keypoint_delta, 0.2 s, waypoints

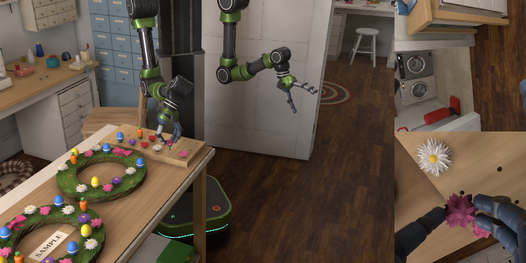R -122 828 1478, 1 100 0, 80 -1 59, 29, tips 0 -24 145, 12 22 146, -12 23 147. L 487 747 1701, 60 56 -57, -41 83 39, 126, tips 0 75 145, 12 -74 147, -12 -74 147. Base. Camera 1795, 0 47 88, 100 0 0

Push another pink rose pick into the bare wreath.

R471462483511499509488499492t500509497i500493498m500490497 L500500500 B500500500
